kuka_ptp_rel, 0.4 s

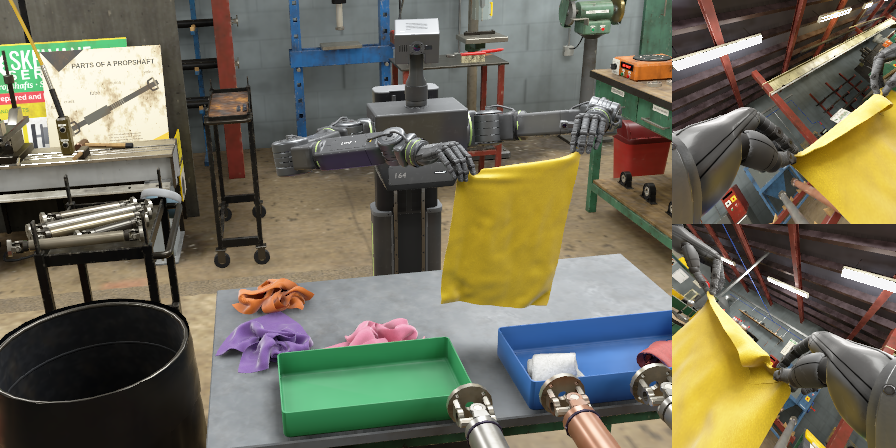R joints 97 38 -83 96 32 -26 63, 659 -24 1227, 64 46 -61, 50 35 79, 0, tips 16 43 104, 17 54 106, 3 39 106, -11 41 102, -23 42 92. L joints 105 59 -86 89 111 -18 -14, 659 219 1267, 65 -45 -62, -50 36 -79, 0, tips 13 -34 105, 21 -40 105, 3 -40 106, -10 -38 103, -24 -40 92. Torso joints 709. Base. Camera 2143 -459 1735, -92 9 -37, 12 99 -4

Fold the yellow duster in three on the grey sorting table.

L: PTP_REL {A1 0.16, A2 -0.07, A3 -0.23, A4 0.10, A5 -0.33, A6 0.15, A7 0.43}
L: GRIP(0.4)
